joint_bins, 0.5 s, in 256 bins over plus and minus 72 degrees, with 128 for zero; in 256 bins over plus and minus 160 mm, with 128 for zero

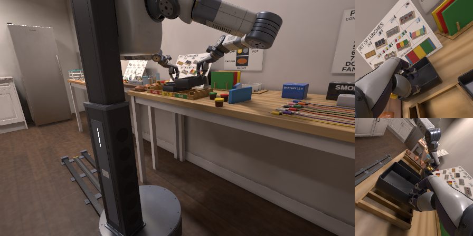R joints 40 62 -56 117 97 -49 -45, 433 -151 976, 6 20 -98, 17 96 21, 0, tips 15 43 123, 24 54 125, 6 54 125, -10 42 56, -22 42 51. L joints 53 48 -74 109 22 -57 61, 588 158 948, 20 -4 -98, -96 19 -21, 19, tips 15 -30 124, 23 -64 125, 7 -64 125, -10 -40 66, -22 -39 59. Torso joints 784. Base. Camera -541 -670 1069, 77 56 -30, 58 -82 -4

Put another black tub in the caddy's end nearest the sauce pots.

124 127 126 126 124 132 125 0 128 128 128 128 128 128 128 128 128 128 128 128 128 128 128 128 128 128 128 128 128 128 51 128 128 128 128 128 128 128 128 128 128 128 128 128 128 128 128 128 128 128
